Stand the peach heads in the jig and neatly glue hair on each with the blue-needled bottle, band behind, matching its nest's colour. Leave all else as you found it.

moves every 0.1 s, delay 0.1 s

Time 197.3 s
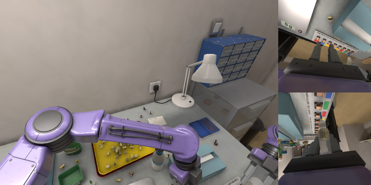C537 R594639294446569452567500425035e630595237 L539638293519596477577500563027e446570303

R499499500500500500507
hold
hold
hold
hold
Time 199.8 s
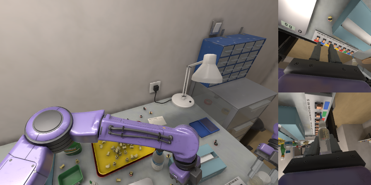C537 R603639298445568451567500425034e631592242 L539638293519596477577500563027e446570303

hold
hold
hold
hold
hold
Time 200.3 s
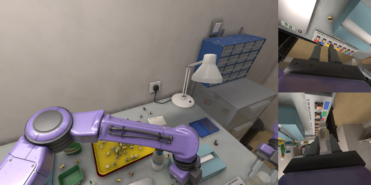C537 R603639298445568451567500425034e631592242 L539638293519596477577500563027e446570303

hold
hold
hold
hold
hold
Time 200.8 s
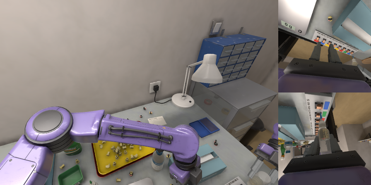C537 R603639298445568451567500425034e631592242 L539638293519596477577500563027e446570303

hold
hold
hold
hold
hold
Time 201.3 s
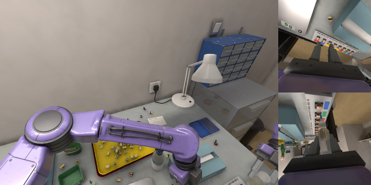C537 R603639298445568451567500425034e631592242 L539638293519596477577500563027e446570303

R505497502500500500509
R510495505
R513492506
R513490506
hold
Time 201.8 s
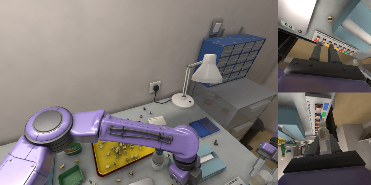C537 R605638299445568451566500425034e631591243 L539638293519596477577500563027e446570303

hold
hold
R500499500
hold
hold
